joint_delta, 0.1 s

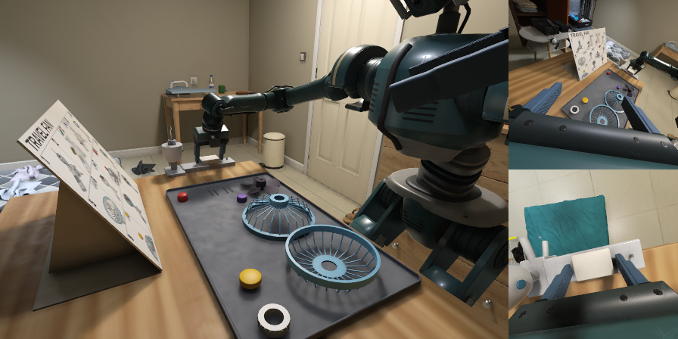R joints 43 65 -46 97 -127 98 105, 448 -474 38, 4 -35 -93, -99 -12 0, 79. L joints 32 54 19 117 -75 90 -9, 412 286 348, 51 -74 -44, -79 -60 9, 110. Torso joints 325. Base. Camera 632 473 362, -33 -87 -36, -94 35 2

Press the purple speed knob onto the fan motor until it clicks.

R503500501501501505499500 L499500500500500500500500 B500500500
